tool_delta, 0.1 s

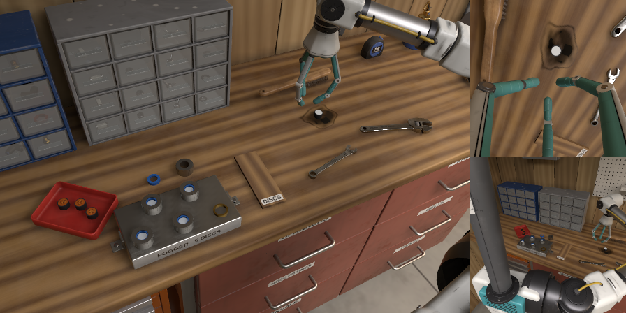R 217 637 836, -4 100 0, 31 2 -95, 33, tips 0 -23 199, 19 12 199, -20 12 199. Camera 725, 3 72 69, 100 -4 0

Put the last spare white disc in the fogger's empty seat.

R552489520499503504499t500500500i500500500m500500500
